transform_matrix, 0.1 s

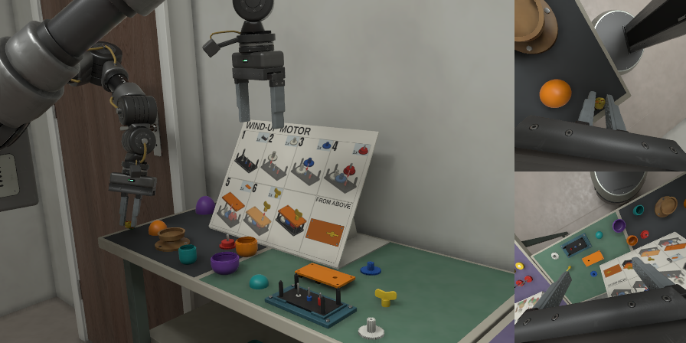R 516 -305 1128, 0 0 -100, 0 100 0, 110. L 381 158 835, -27 -10 -96, -83 53 18, 18. Camera 1 -1177 1271, 49 84 -23, 86 -51 -6
right matrix: -1.000 0.001 0.000 0.516 0.001 1.000 0.001 -0.305 0.000 0.001 -1.000 1.128; gripper: 0.110
left matrix: -0.485 -0.832 -0.271 0.381 -0.845 0.525 -0.103 0.158 0.227 0.179 -0.957 0.835; gripper: 0.018

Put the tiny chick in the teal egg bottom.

right matrix: -1.000 0.001 -0.001 0.516 0.001 1.000 0.000 -0.304 0.001 0.000 -1.000 1.128
left matrix: -0.347 -0.877 -0.332 0.379 -0.876 0.430 -0.220 0.155 0.336 0.215 -0.917 0.836; gripper: 0.014
